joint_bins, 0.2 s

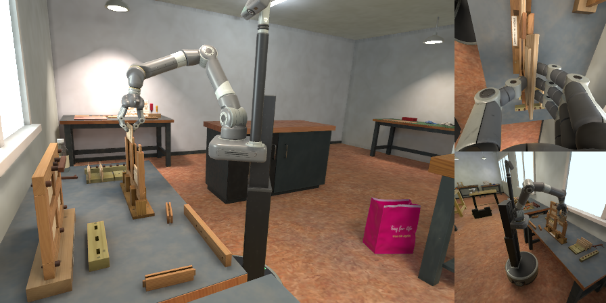R joints 50 33 72 104 -52 70 -20, 595 68 358, 13 9 -99, 83 54 16, 9, tips 0 -16 175, 30 16 178, 0 16 178, -30 16 178. Torso joints 872. Base. Camera -32 1397 567, 8 -97 -22, -99 -9 5

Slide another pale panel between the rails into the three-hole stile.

126 130 125 130 127 124 131 0 128 128 128 128 128 128 128 128 128 128 128 128 128 128 128 128
